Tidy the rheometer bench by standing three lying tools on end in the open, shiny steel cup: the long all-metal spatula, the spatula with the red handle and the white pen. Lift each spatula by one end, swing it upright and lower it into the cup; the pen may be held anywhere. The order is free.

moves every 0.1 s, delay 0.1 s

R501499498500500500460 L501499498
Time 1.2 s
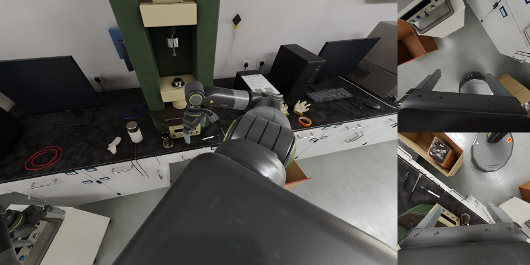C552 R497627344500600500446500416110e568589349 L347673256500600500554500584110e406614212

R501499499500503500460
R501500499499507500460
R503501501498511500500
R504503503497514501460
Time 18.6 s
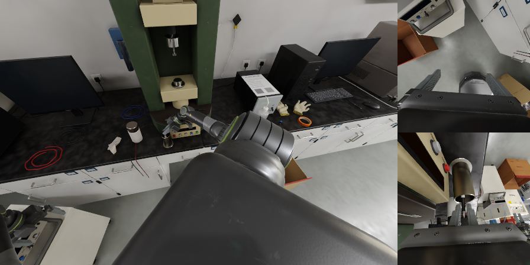C552 R445670380428569487513494401028e536622336 L347673256500600500554500584110e406614212

R501497499500500500506
R507491500
R515483501
R524475504501500500500
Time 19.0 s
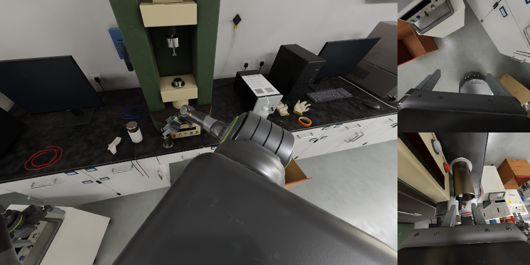C552 R447668381428569486513494401036e540620337 L347673256500600500554500584110e406614212

R530471508503499500500
R534477517505497499500
R536485526507496497500
R539493529508497494500
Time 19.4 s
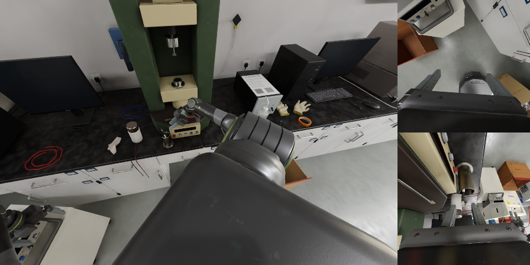C552 R460658388430570489516500401036e552611343 L347673256500600500554500584110e406614212

R542497529507498490500
R542496529504500489500
R541494529501502488500
R537496527499503489500
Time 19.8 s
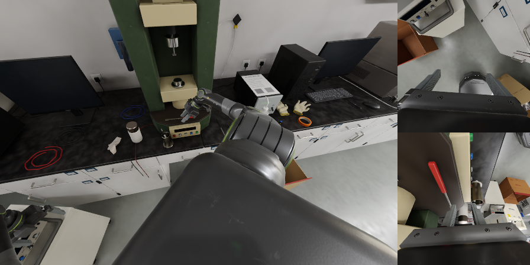C552 R478656401441580493518505402036e556601348 L347673256500600500554500584110e406614212

R532498525499503490500
R523503519498503492500
R514507512498502494500
R506505504
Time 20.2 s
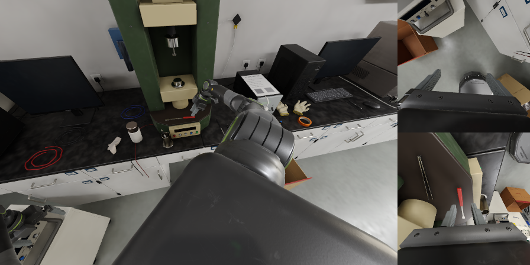C552 R489656411451587494514501401036e553598351 L347673256500600500554500584110e406614212

hold
R501499498
hold
R500500498
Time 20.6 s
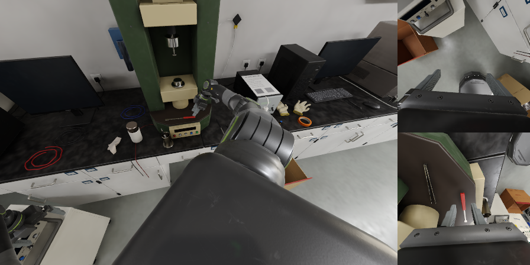C552 R491658413453588493514499401036e551598352 L347673256500600500554500584110e406614212

R499504498
R498509498501501499500
R498512498
R498512498
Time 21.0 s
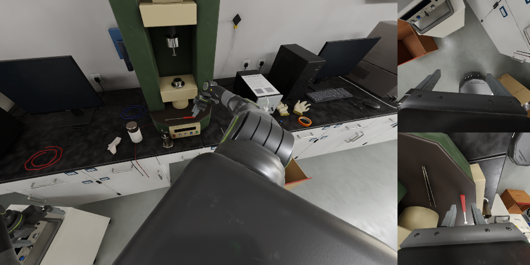C552 R491660413454589494513500401036e550599351 L347673256500600500554500584110e406614212

R498511498
R498509498
R499506498
R500503498
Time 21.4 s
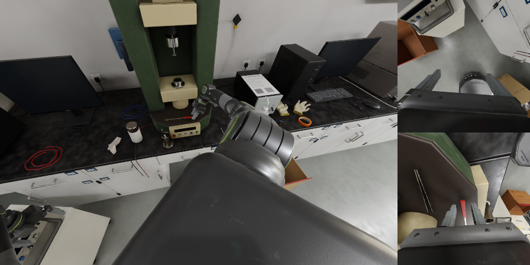C552 R489666412454589494513500401036e547602351 L347673256500600500554500584110e406614212

R500501498
hold
hold
R500499499500501500464
hold
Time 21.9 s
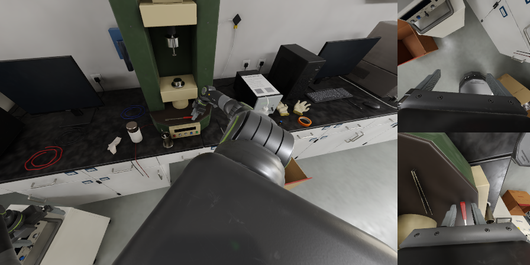C552 R489667413454589494513500401036e546603351 L347673256500600500554500584110e406614212

R501499498
hold
hold
hold
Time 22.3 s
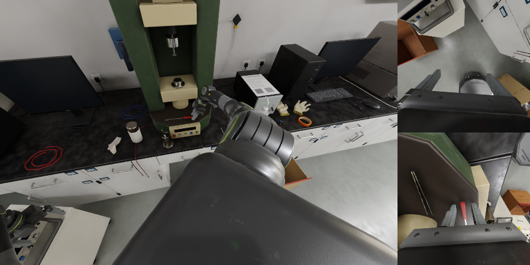C552 R489667413454589494512500401036e546603351 L347673256500600500554500584110e406614212

hold
hold
hold
hold
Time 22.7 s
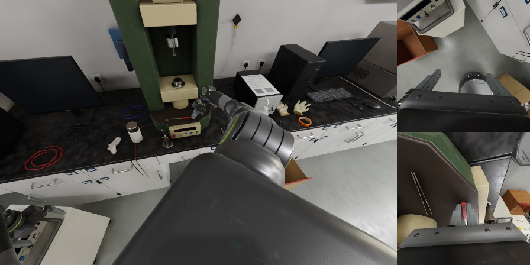C552 R489667413454589494512500401011e546603351 L347673256500600500554500584110e406614212

hold
hold
R499491498503497500500
R496483497506493500500
R492474493509490499500
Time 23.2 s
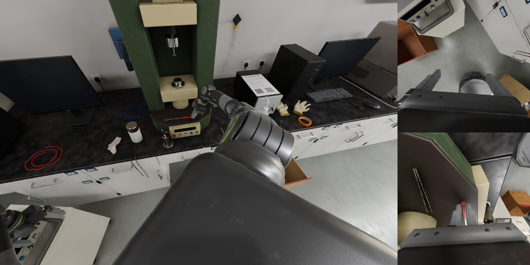C552 R489664412454589496517504402011e549602350 L347673256500600500554500584110e406614212

R486468488511489499500
R480467484512488499500
R476469482512487499500
R474472481512486499500
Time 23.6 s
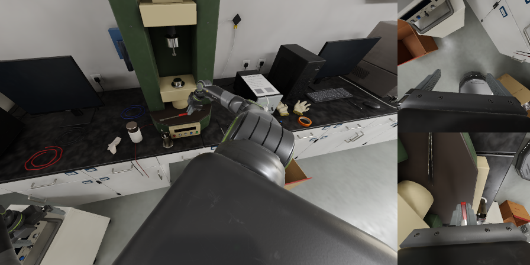C552 R480651406456590504535521409011e555599350 L347673256500600500554500584110e406614212

R475475481512486498500
R477478481512487498500
R479481482512487499500
R481483484512487499500
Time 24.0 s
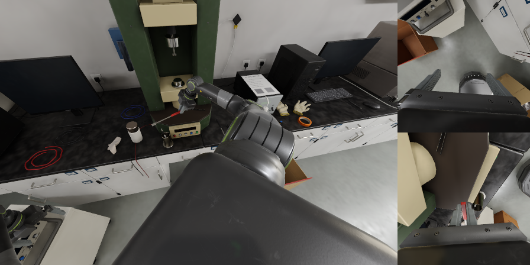C552 R470641399457589512553536423011e554600350 L347673256500600500554500584110e406614212

R482485485512486498500
R483486486512486498500
R485487488512487498500
R487489489512487499500
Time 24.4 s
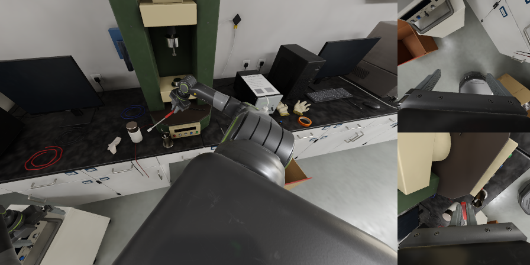C552 R462635393456588519568546443011e550603349 L347673256500600500554500584110e406614212

R488490489512487499500
R489491490512487498500
R489491491512487498500
R489491491512486498500
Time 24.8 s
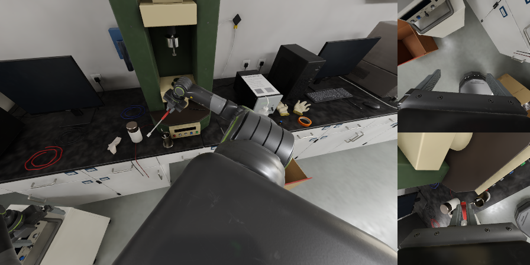C552 R457632389454585526579553468011e548606348 L347673256500600500554500584110e406614212

R490492492512486498500
R491492493512487498500
R492492492512487498500
R492493493512487498500
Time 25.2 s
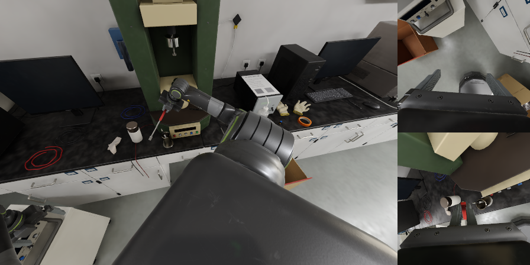C552 R453629387451581531584554491011e546608347 L347673256500600500554500584110e406614212

R493494494512487499500
R493494494512487499500
R493494493512487498500
R493494494512487498500
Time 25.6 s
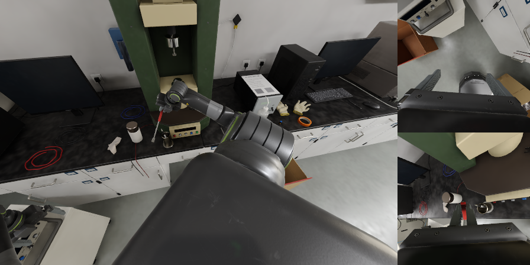C552 R449626384446576536584550522011e545612344 L347673256500600500554500584110e406614212

R494494494512486498500
R494495495512486498500
R494495495512487498500
R495496495512487498500
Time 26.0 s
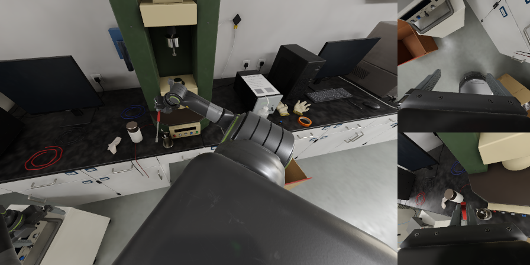C552 R446625383440571537578541547011e545613343 L347673256500600500554500584110e406614212

R495496495512487498500
R495496495512486498500
R496496496512486498500
R496497496512487498500
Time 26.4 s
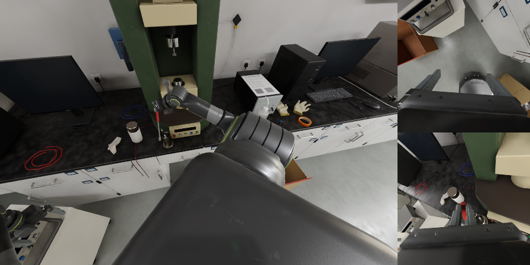C552 R444623381435566537567528569011e546614342 L347673256500600500554500584110e406614212

R496497496512487499500
R497497496512486499500
R497498496512487498500
R498500497511488498500
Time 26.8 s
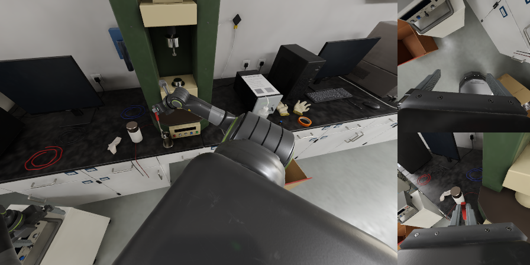C552 R443623380429562535553514583011e547614341 L347673256500600500554500584110e406614212

R498500497510488498500
R499500497508490499500
R500500498506494499500
R501499499504497499500
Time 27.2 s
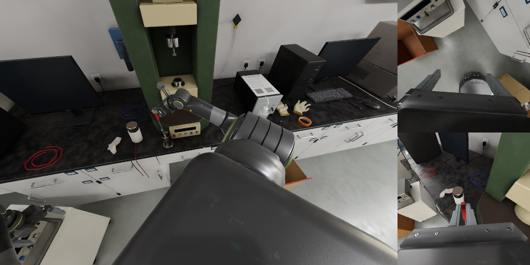C552 R442623380425559532539500592011e549614340 L347673256500600500554500584110e406614212

hold
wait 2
R500499498
R500501498
R501507498
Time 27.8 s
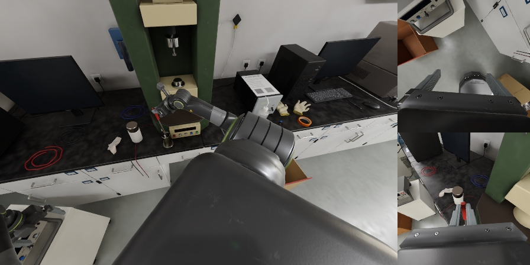C552 R441623380425558532538498593011e549615340 L347673256500600500554500584110e406614212

R501515498
R501522497
R501526497499500501500
R501529497
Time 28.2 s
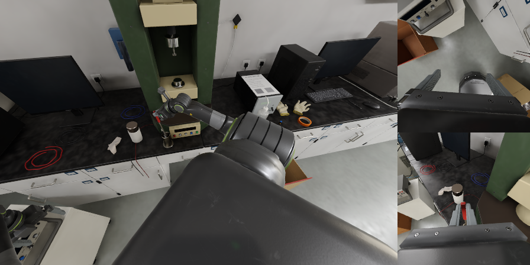C552 R442630379425558532538498593011e549618337 L347673256500600500554500584110e406614212

R501530497
R501527497
R501524497
R501520497
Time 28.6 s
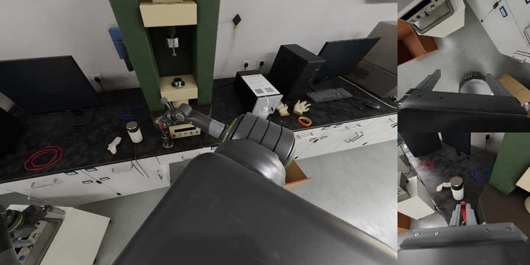C552 R442643379425558531538500593011e548624329 L347673256500600500554500584110e406614212

R500516497
R500511498
R501508498
R501504498
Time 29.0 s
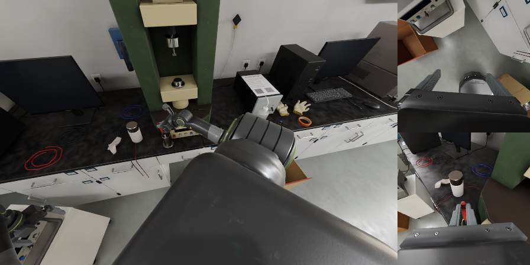C552 R442651378425558531538499593011e547627325 L347673256500600500554500584110e406614212

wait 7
R501499499500500500519
hold
hold
hold
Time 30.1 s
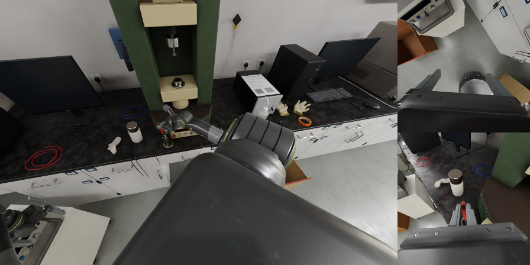C552 R442652378425558531538500593011e547627325 L347673256500600500554500584110e406614212

hold
hold
hold
hold
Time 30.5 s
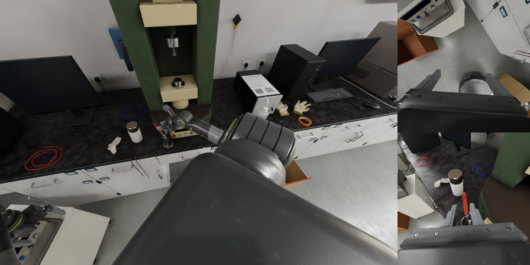C552 R442652378425558531538500593030e547627325 L347673256500600500554500584110e406614212

R504495497500500500506
R511488493
R522484492499502500500
R532484493498504499500
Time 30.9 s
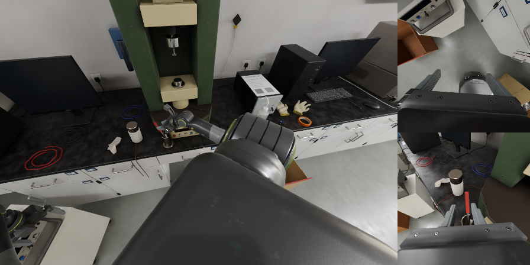C552 R444650377425558531538500592036e550626325 L347673256500600500554500584110e406614212

R539492497495506498500
R544505504493508497500
R547515508493510496500
R548519509494510495500
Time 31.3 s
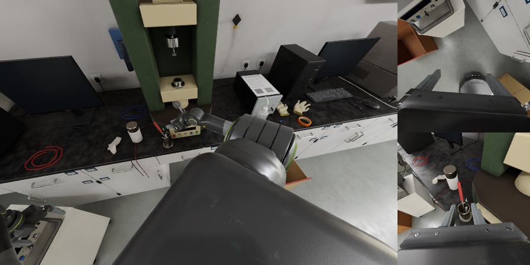C552 R463649378431564534548506588036e570614329 L347673256500600500554500584110e406614212

R548519508494510495500
R548519507494511496500
R548520507495511496500
R549520507496511495500
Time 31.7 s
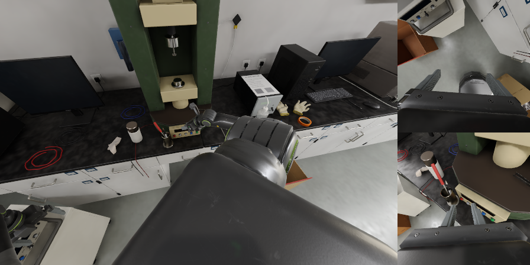C552 R484658382441572538562510578036e582604328 L347673256500600500554500584110e405614212

R549519506496511495500
R548519506496511495500
R548519505496511495500
R549519505496512495500
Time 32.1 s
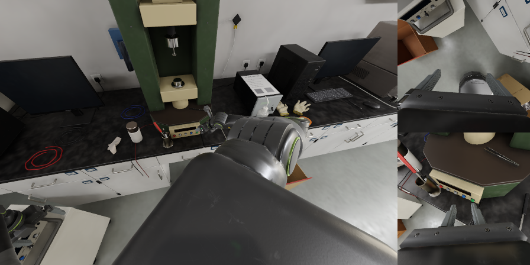C552 R505667386454578542575509566036e590596326 L347673256500600500554500584110e405614212

R549519505496512495500
R549518505497512495500
R549519505497512494500
R549519505497512494500
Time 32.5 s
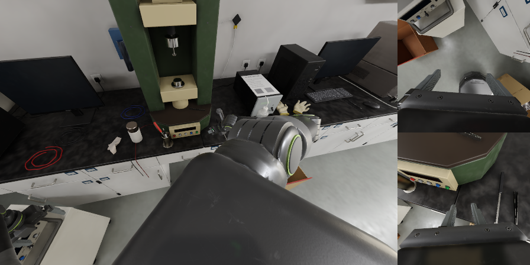C552 R524675388466583544585507552036e593593324 L346673256500600500554500584110e405613212

R546520505497512495500
R541521505498512496500
R531520505498510496500
R519518504498508496500
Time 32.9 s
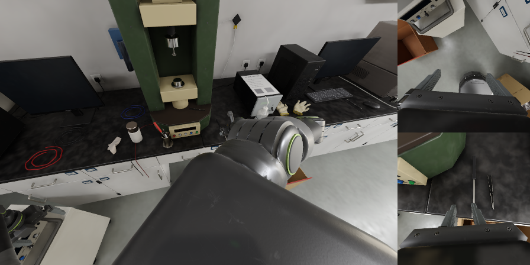C552 R546685392482587545594502534036e594595321 L346673256500600500554500584110e405613212

R509513502499506497500
R503505500
hold
hold
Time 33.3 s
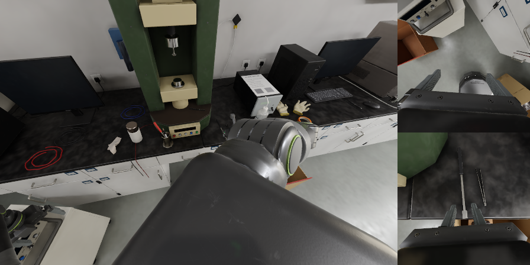C552 R550690393488589545596500527036e592599320 L346673256500600500554500584110e405613212

hold
R500500499
R500502500
R500503500
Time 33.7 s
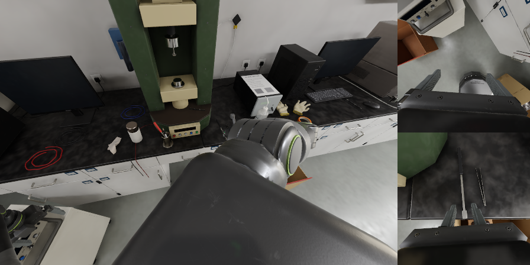C552 R550691393488589545596499528036e592599320 L346673256500600500554500584110e405613212

R500503499
R500504499
R500504500
R500503500
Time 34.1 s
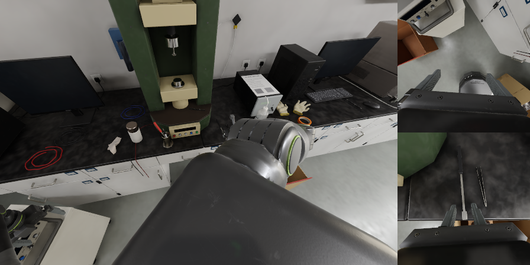C552 R550693394488589545596499527036e591601320 L346673256500600500554500584110e405613212

R499503500
R500504499501500501500
R500504499
R500503500
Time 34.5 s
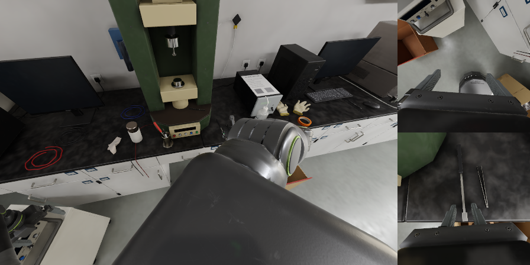C552 R550695394487588545596500528036e590603319 L346673256500600500554500584110e405613212

R500503500
R500504500
R500504500
R500503499500499500500
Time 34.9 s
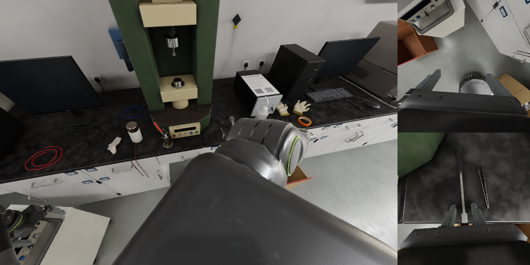C552 R549697395487588545596500528036e588605319 L346673256500600500554500584110e405613212

R500502499
R500502499
R500502498
R500502498
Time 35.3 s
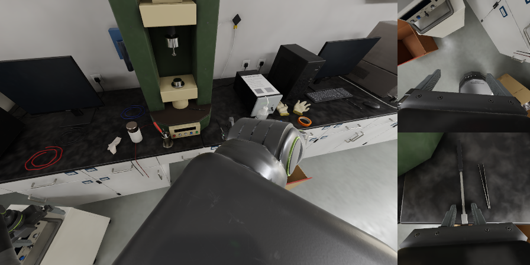C552 R549699394486588545596500528036e587607319 L346673256500600500554500584110e405613212

R500502499
R500503499
R500499499
hold
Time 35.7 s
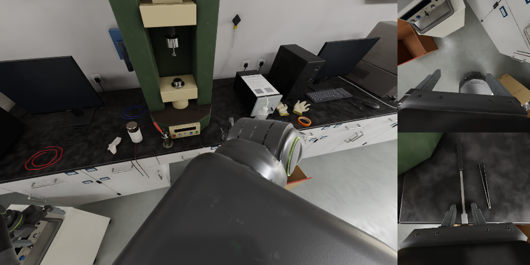C552 R549699395486588545596500528036e587607319 L346673256500600500554500584110e405613213

hold
hold
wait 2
R500499500500500500464
hold
